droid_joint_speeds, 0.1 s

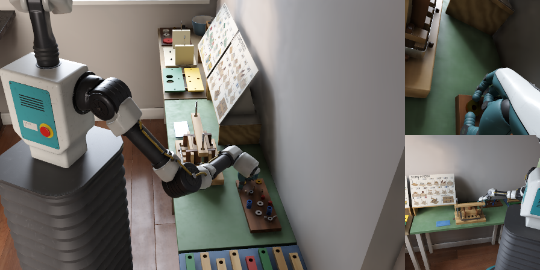R joints 2 39 74 58 -44 -23, 433 -484 12, 4 7 -100, 100 8 4, 10, tips 18 29 106, 18 64 108, 6 44 67, -10 40 60, -21 39 54. Torso joints 440. Base. Camera -898 -841 1195, 76 31 -57, 40 -92 3

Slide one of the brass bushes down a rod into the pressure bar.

[-0.08, 0.08, 0.18, -0.03, -0.04, 0.16, 1.00, 0.000, 0.000, 0.000, 0.000, 0.000, 0.000, 0.000, 0.000, 0.000, 0.000, 0.000, 0.000, 0.000, 0.000, 0.000, 0.000, 0.000, 0.000, 0.00]
